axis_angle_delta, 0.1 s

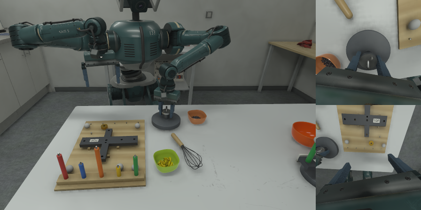R 352 -224 977, 0 0 -100, 0 -100 0, 110. L 397 40 801, -1 0 -100, -70 -71 1, 44. Base. Camera 1106 -262 1265, -83 30 -48, 34 94 1

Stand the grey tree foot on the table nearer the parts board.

right position: -0.1 0.0 0.1; rotation: 0.42 -0.90 -0.13 0.1
left position: 0.0 0.0 -0.1; rotation: -0.57 -0.29 0.77 0.1; gripper: 3.1
base: 0.0 0.0 0.0
